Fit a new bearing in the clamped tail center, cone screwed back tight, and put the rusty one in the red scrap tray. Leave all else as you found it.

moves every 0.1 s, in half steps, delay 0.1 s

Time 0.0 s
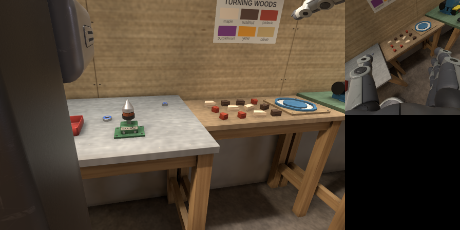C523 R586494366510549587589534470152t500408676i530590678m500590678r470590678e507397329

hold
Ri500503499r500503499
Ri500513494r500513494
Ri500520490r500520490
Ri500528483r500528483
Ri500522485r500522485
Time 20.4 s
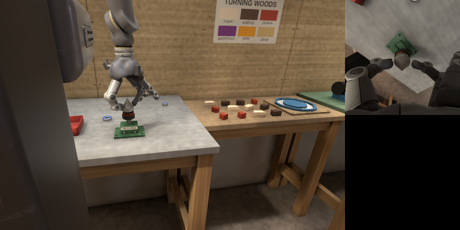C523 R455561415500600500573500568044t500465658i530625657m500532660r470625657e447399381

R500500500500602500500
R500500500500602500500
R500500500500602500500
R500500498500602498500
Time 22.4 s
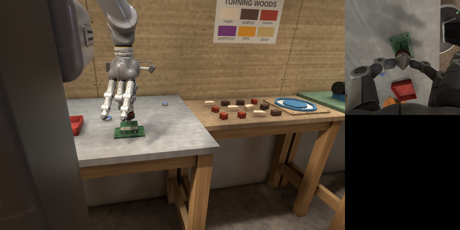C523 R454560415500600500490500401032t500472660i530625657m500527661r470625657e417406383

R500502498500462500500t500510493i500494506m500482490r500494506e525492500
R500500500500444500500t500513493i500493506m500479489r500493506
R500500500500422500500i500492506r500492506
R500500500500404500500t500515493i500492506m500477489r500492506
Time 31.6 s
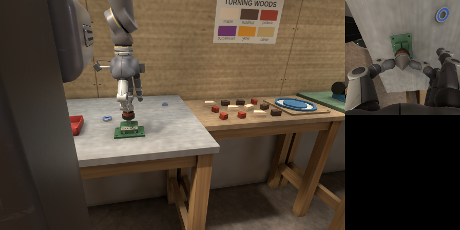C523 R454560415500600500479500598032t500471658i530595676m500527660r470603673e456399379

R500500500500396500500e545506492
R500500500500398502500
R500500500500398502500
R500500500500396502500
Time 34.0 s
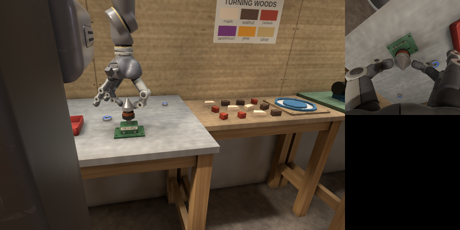C523 R455560415500600500415500553043t500466658i530619662m500532660r470620661e465400378

R500500500500602500500r500504496
R500500500500602500500r500503497
R500500500500602500500
R500500500500602500500i500501499
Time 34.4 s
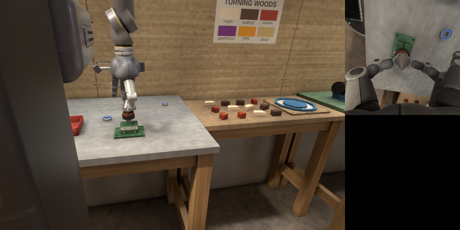C523 R455560415500600500479500598043t500466658i530624658m500532660r470624657e457399379

R500500500500602500500
R500500500500602500500
R500500498500602500500
R500498498500602500500
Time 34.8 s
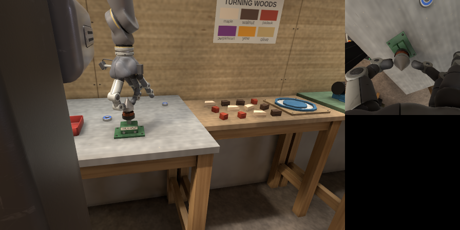C523 R455560415500600500556500583043t500466658i530625657m500532660r470624657e450399380

R500498500500602500500
R500500500498602500500
R500502500499602498500
R500500500500602498500
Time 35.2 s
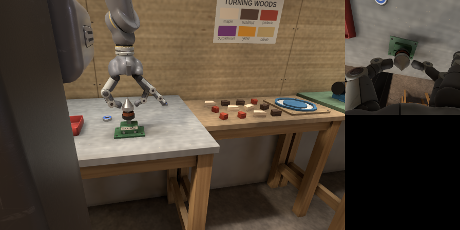C523 R455560415500600500599500517043t500466658i530625657m500532660r470624657e441399381

R499500498500602500500
R499500498500602500500e467504502
R500500500500600498500
R500500500500602498500
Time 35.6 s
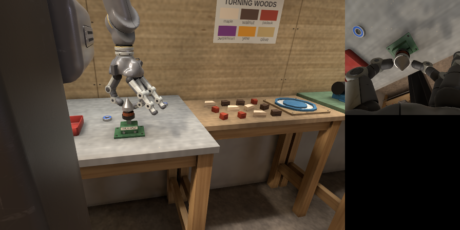C523 R455560415500600500581500441043t500466658i530625657m500532660r470624657e433401382

R498500500500602500500
R498500500500602500500
R500500500500602500500
R500500500500594500500
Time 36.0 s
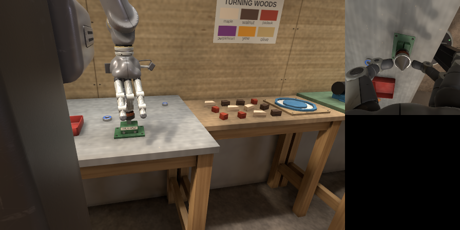C523 R454560415499600500514500401043t500466658i530625657m500532660r470624657e421404383

R500500500500558498500
hold
hold
hold
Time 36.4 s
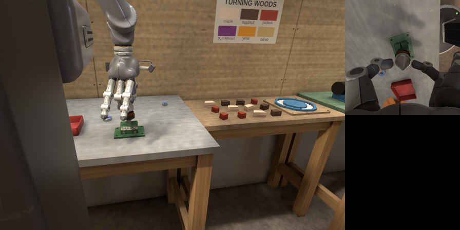C523 R455560415500600500488500401043t500466658i530625657m500532660r470624657e417405383

R500500500500496500500t500506500m500495500
R500500500500492500500t500513500m500488500
R500500500500488500500m500488500
R500500500500482500500t500501499i500499501m500497498r500499501
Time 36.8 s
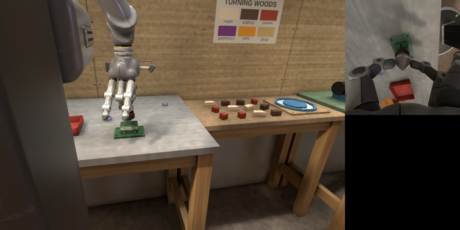C523 R455560415500600500494501400034t500471660i530625657m500528662r470624657e418405383

R500502498498464501500i500497503m500495496r500497503
R500504498498442501500t500501497i500495504r500496504e536490502
R500502500500420500500t500504497i500495504m500495498r500495504
R500500500502404500500m500494499r500498501
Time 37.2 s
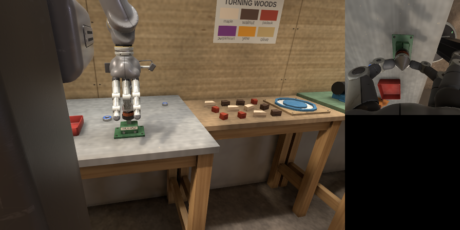C523 R455560415500600500536500407034t500470658i530620661m500527659r470621661e424403383

R500500500500398500500t500505498i500497502r500499501
R500500500500398500500t500506498i500497503m500493498r500497502
R500500500500396500500
R502500500500396502500t500507497i500497502m500491497r500497502
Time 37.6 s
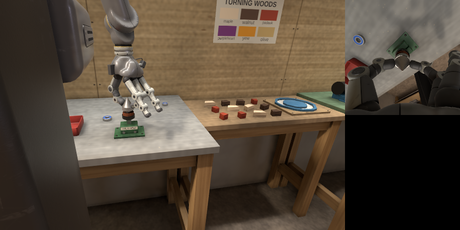C523 R455560415501600500592499461033t500470658i530618663m500527660r470617663e434400382

R502500500500398502500i500501499r500497502
R502500500500398500500t500508496i500501499m500490496
R500500500500398500500i500498501m500489496r500497502
R500500500500398502500
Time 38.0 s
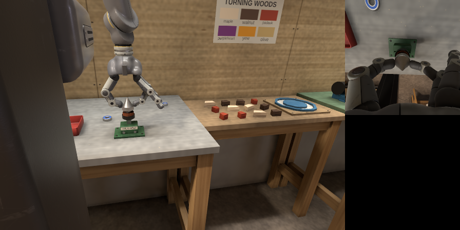C523 R454560415501600500592499539033t500470658i530616664m500527660r470614665e442399381

R502498500500398502500t500509496i500496503m500487495r500498502
R502496500500398502500
R500494500500398500500t500511495i500497502m500486494r500498502
R500494500500398500500
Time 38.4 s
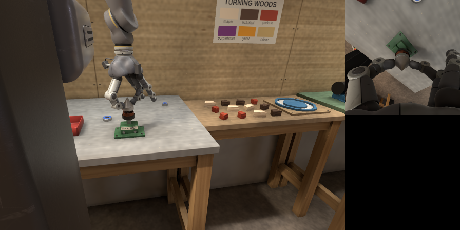C523 R454560415501600500536500593033t500470659i530612667m500527660r470613667e450398380

R500494500500398502500t500513494i500497501m500484493e548498489
R502494500500398502500
R502494500500398502500t500513493i500499501m500482492
R500498502500398500500i500499501m500481491
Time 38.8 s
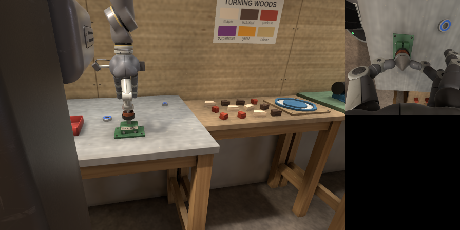C523 R455559415500600500458500591033t500471659i530610668m500527661r470612668e459399378

R498500500500398500500
R498498500500398500500t500514493i500498501m500479490
R500498500500398500500
R500498500500398502500t500515492i500498501m500478489r500499501
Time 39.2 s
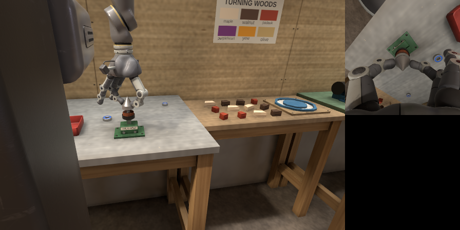C523 R454559415500600500406500533033t500471659i530608669m500527661r470612668e466400376

R500498498500398502500
R500496498500398500500t500516492i500498501m500476488r500499500
R500494498500398500500t500516491i500498502r500502498
R500494500500404500500t500517491i500498502m500475487r500502499
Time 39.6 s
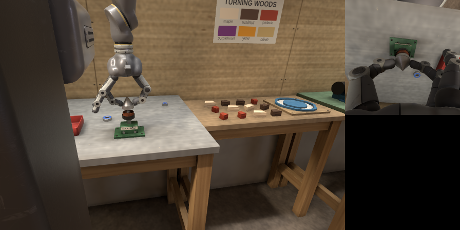C523 R454558415500600500410500456033t500471659i530606670m500527661r470610668e475402374

R500496500500442500500i500498502m500474486r500496502
R500498500500482500500
Rt500518490m500473485r500496502
Rt500519490m500472485r500495503
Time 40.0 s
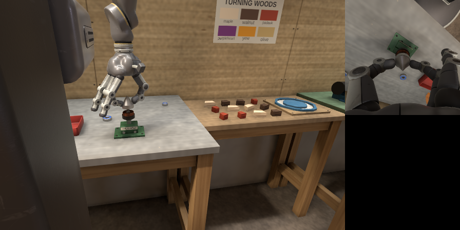C523 R454558415500600500425500434033t500471659i530604672m500527661r470607670e478402373

hold
R500490500t500519489m500471484r500495503
R501480502500506500500t500520489i500499500m500470483r500496502
R506480512500524500500
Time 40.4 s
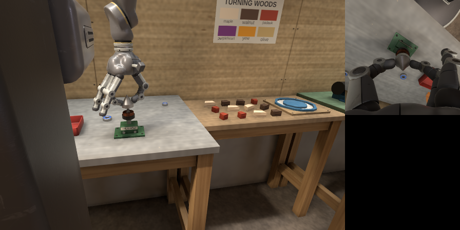C523 R454556415500600500424500435033t500471659i530604672m500527661r470602673e478401372

R511484523500546500500t500521488i500498501m500468482r500497501
R518492539500568500500i500496502m500468481
R523500553500586500500
R525508561500594500500t500522487m500467480r500499501
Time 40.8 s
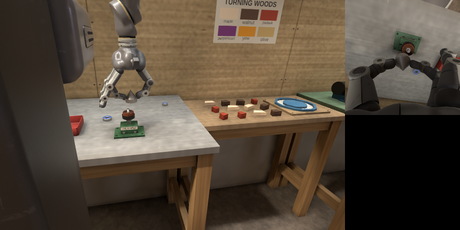C523 R458554424500600500402500480033t500471659i530600674m500527661r470599674e476402374

R528518564500596500500i500497501m500466479r500498501
R528530564500596500500e493542539
R529544562500596500500t500523486i500497501m500465478r500498501
R526568555500592498500
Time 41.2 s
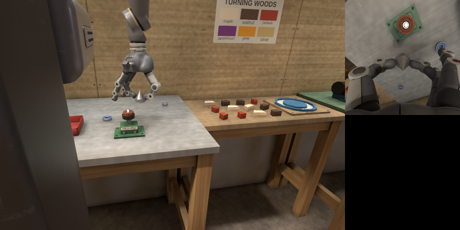C523 R464561438499600499415500552033t500471659i530597675m500527661r470597675e474411383

R520586548502580499500i500498501m500464478r500498501
R512580529502552499500
R507564512502524499500
R502544500
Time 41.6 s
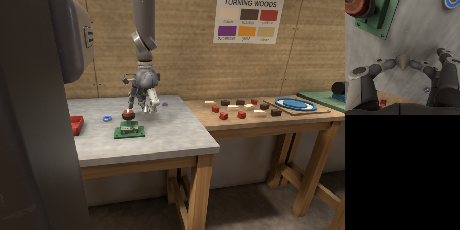C523 R468578445500600499445501583033t500471659i530595676m500527661r470596676e471426393

R499528498502500500500
R498514500
R500508498
hold
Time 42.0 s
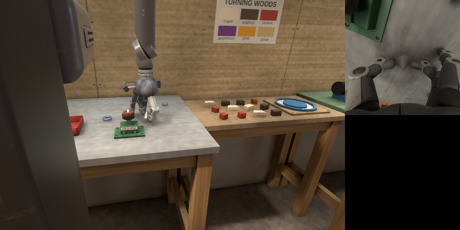C523 R468583445500600500445500583033t500471659i530595676m500527661r470595676e471429394

R500502500
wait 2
Rt500513494m500480491
R500500500t500499500m500499500
R500498500t500498500m500501500
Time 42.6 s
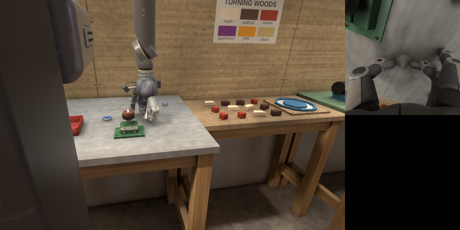C523 R468583445500600501445499583033t500471659i530595676m500527661r470596676e471429394

R500492500t500497500m500503500
R500474500t500496500m500505500
R499454498t500492500i500512494m500508500r500512494
R496430493498494500500i500520489r500519489
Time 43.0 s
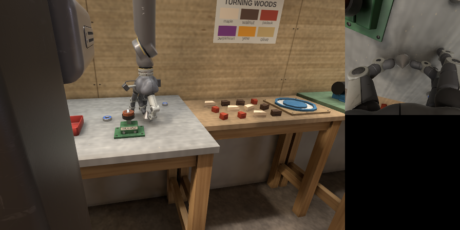C523 R468579445500600500445500583039t500468659i530595676m500530661r470596676e471424392

R492414482500482500500t500496500i500520488m500504500r500519488
R482418455500458502500i500516489r500516489
R470434425499436504500i500511491r500512491
R460458407500424502500i500507494r500508494
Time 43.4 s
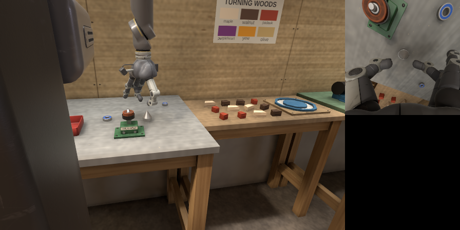C523 R464562438499600501427499568049t500463659i530619662m500535661r470618662e472408381

R457478404500420502500i500503497m500500499r500504496
R462496415499426504500t500500499i500505496r500502498
R472512434499440504500
R484524461500464502500r500505496
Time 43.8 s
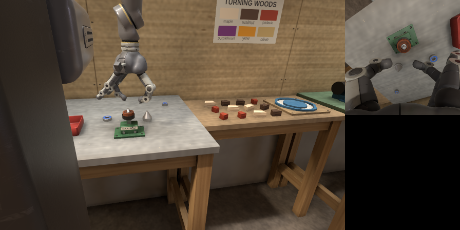C523 R456558418497600501402497518049t500463659i530623659m500535661r470621660e473401375

R495530487i500501499
R499530498500498500500r500503497
R500524500
R500514500
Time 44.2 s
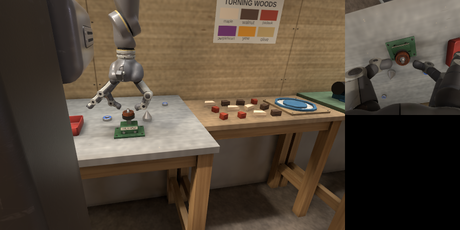C523 R455564415497600500400497507049t500463658i530625657m500535661r470625657e472405378

R498506500
R500502500
hold
hold
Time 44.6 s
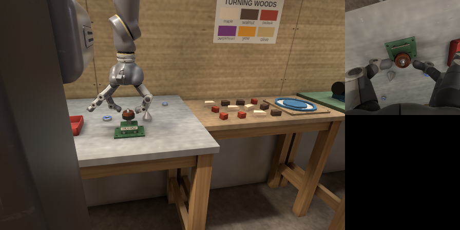C523 R455565415497600500400497507049t500463658i530625657m500535661r470625657e472405379

hold
Rt500508500m500491500
Rt500511500m500487500
hold
Rt500512500m500488500
Rt500500499m500496498r500499501
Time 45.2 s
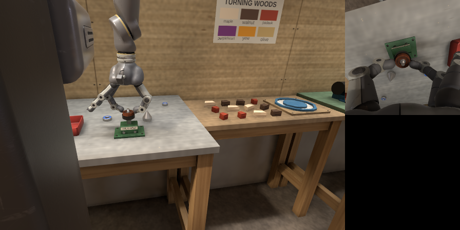C523 R455565415497600500400497507030t500472658i530625657m500526661r470625657e472405379

Rt500508495i500496503m500483490r500495504
Rt500515489i500493506m500470480r500493506
Rt500521488i500493506m500465476r500492506
Ri500492506r500492506
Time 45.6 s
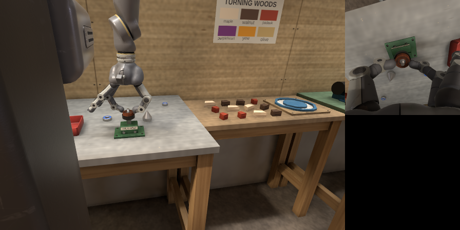C523 R454565415497600500400497507030t500472658i530620661m500525661r470620661e472405379

Rt500523487i500492506m500463475r500492506
Ri500492506r500492505
Ri500492505r500492505
Ri500492505r500492505
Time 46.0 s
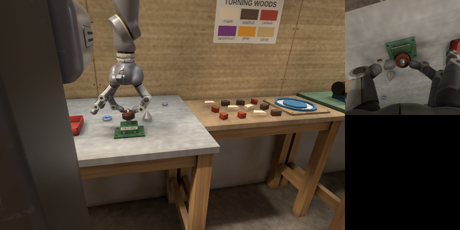C523 R454565415497600500400497507030t500472658i530611668m500526661r470610668e471405379

R500500498500510502500i500492505r500492505
R500498498500530502500i500492504r500492505
R500498500500552500500r500491504
R500496500499574498500
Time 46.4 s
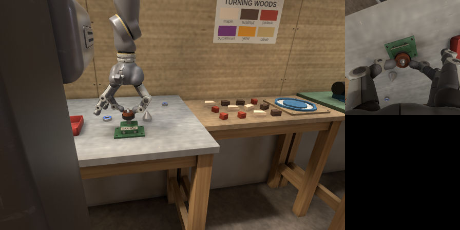C523 R455565415496600501403496522030t500472659i530601674m500526661r470601674e469404379

R500496498499590498500i500495502r500495502
R500494498500600498500
R500494500500604500500
R500494500498604500500
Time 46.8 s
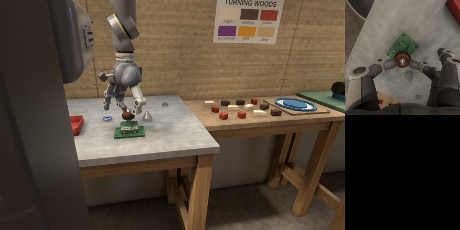C523 R454565415499600502440498580029t500472659i530595676m500525661r470594676e460402381

R500492500498604500500
R500492500500602500500
R500492498500602498500
R500492498500604498500
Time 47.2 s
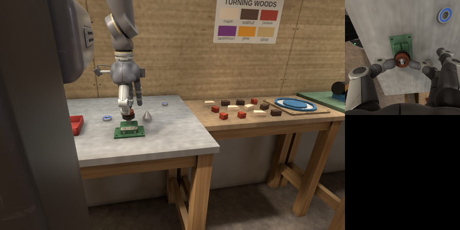C523 R455564415500600502516498599029t500472659i530595676m500525661r470594676e451401382

R500492500500598500500
R500492500500588500500
R500490500500574500500e478494497
R498488500500556500500
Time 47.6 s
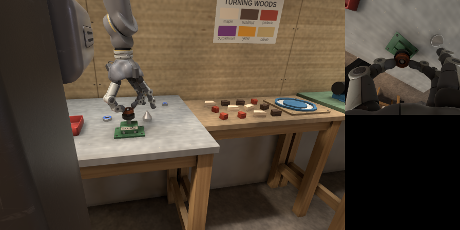C523 R455562415501600501578498563029t500472659i530595676m500525661r470594676e444400382

R500482498500536500500
R500470500
R485464501500498500500t500524485m500464477
R463468500498488500500
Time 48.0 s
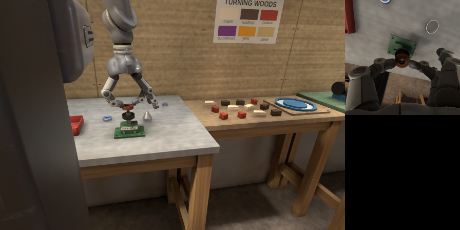C523 R454557415501600501590498544029t500472659i530595676m500525661r470594676e441396378

R434480503498482500500
R405490504500480500500
R388500505500478500500
R384506504500478500500
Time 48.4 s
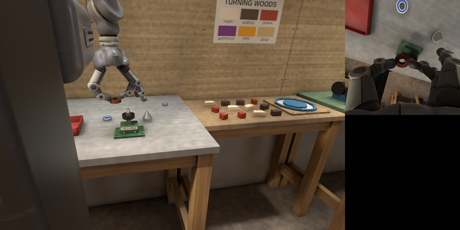C523 R438553416501600501583499555029t500472659i530595676m500525661r470594676e428394375

R386514506498478501500
R386520506498478501500
R388528505500480502500
R388534505501480502500
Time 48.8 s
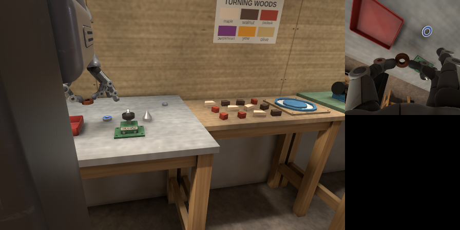C523 R412557417501600500573500569029t500472659i530595676m500525661r470594676e413399376

R401540504501482502500
R419542502500486502500
R444538501500490502500
R469526501
